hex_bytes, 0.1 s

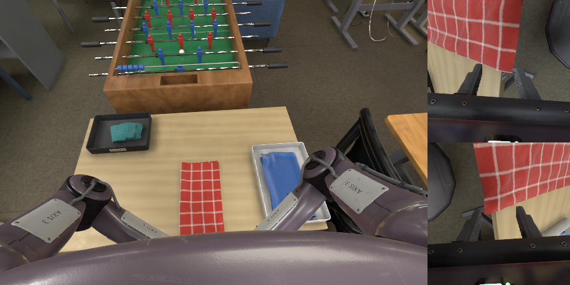R 23 759 69, -4 83 56, -7 -56 82, 54. L -95 760 61, -7 83 56, 6 56 -82, 52. Base. Camera 813, 0 85 53, 100 0 0

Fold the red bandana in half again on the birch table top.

8127C988A78680E8086E780983E88F86F7CB80E704800800800
